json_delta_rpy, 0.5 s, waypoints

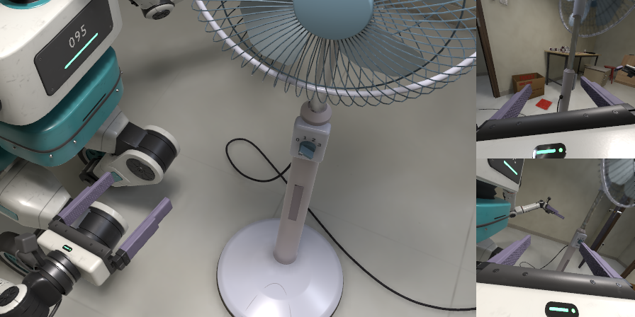R 332 -153 695, 14 99 -6, 97 -12 23, 128. L 426 392 727, 72 -69 -7, -66 -72 23, 128. Camera 688 -521 1487, -23 53 -82, 90 43 2

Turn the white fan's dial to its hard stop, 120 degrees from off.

{"right": {"position": {"x": 179.1, "y": 63.5, "z": -43.8}, "rotation": {"roll": -1.9, "pitch": -20.1, "yaw": 8.3}}, "left": {"position": {"x": 0.0, "y": 0.0, "z": -0.2}}}
